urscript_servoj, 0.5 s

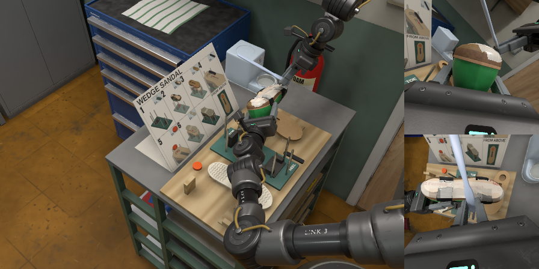R joints 111 43 -115 123 -55 -12 -27, 531 -216 311, 38 23 -90, 27 -95 -12, 17. L joints 51 18 -80 85 -4 9 -100, 555 -124 242, 24 -97 -6, -85 -24 47, 73. Torso joints 877. Base. Camera 251 726 1096, 36 -56 -74, -85 -53 0
servoj([1.9308, 0.7424, -2.0015, 2.1478, -0.9652, -0.2180, -0.4701]) # right
rq_move(216) # right
servoj([0.8858, 0.3117, -1.4028, 1.4869, -0.0613, 0.1644, -1.7420]) # left
rq_move(85) # left
set_torso([0.877])
set_base([0.000, 0.000, 0.0000])

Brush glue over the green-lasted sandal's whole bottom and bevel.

servoj([1.9657, 0.8181, -1.9936, 2.1925, -0.9807, -0.1894, -0.4918]) # right
rq_move(255) # right
servoj([0.8819, 0.3122, -1.4011, 1.4897, -0.0549, 0.1677, -1.7446]) # left
rq_move(104) # left
set_base([0.000, 0.000, -0.0002])
